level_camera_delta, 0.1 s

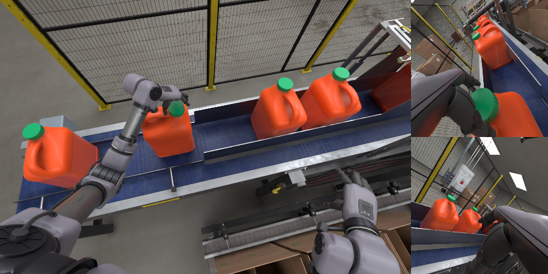R 402 575 80, 18 90 39, 39 -43 81, 96, tips 15 -12 123, 26 105 124, 5 106 125, -16 106 122, -40 102 103. L -133 677 443, 0 100 0, -86 0 -52, 91, tips 15 4 124, 26 -106 124, 5 -98 126, -11 -40 66, -27 -37 59. Base. Head 26 66. Camera 1497, 0 91 41, 100 0 0

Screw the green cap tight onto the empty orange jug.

R500500500500500500500t500500500i500500500m500500500r500500500l500500500 L502500499500452500500t500501500i499501500m500500500r500500501l500500501 B500500500
